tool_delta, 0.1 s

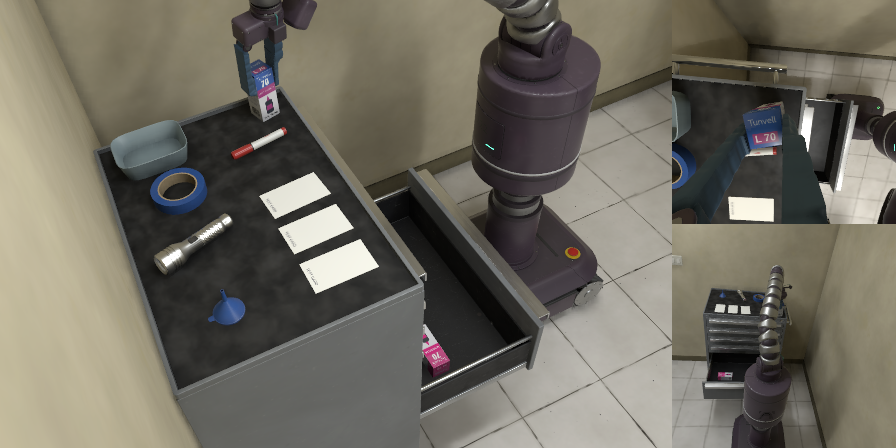R -216 860 1228, -11 98 13, 77 0 64, 47. Camera 1910, -6 74 67, 100 8 0

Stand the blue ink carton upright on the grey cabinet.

R500500501500500500533
